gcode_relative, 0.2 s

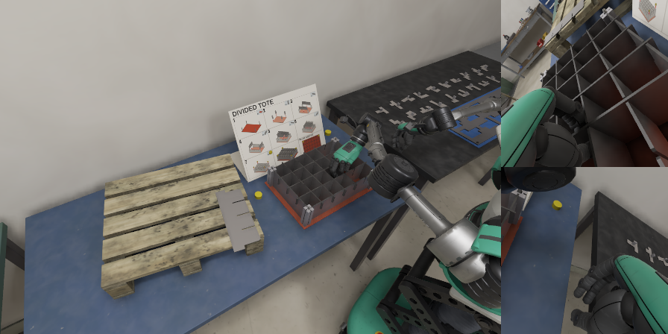R 436 -231 142, -5 2 -100, 84 -53 -5, 13, tips 15 33 125, 24 61 125, 6 61 126, -10 40 66, -22 39 60. L 556 -6 74, -8 14 -99, -16 -98 -13, 6, tips 15 -35 124, 24 -56 125, 6 -57 125, -10 -43 56, -22 -42 51. Base. Camera 267 736 858, 50 -48 -72, -69 -72 -1

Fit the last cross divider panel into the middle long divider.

T1 G91 G1 X0.0 Y0.0 Z0.0 A0.0 B0.0 C0.0 S12.8
T2 G91 G1 X-0.3 Y0.0 Z30.0 A0.0 B0.0 C0.0 S16.5
T2 M100 (thumb) 0.0 4.7 0.0
T2 M100 (index) 0.0 -5.5 0.0
T2 M100 (middle) 0.0 -4.5 0.0
T2 M100 (ring) 0.1 1.9 3.8
T2 M100 (little) -0.5 1.5 3.7
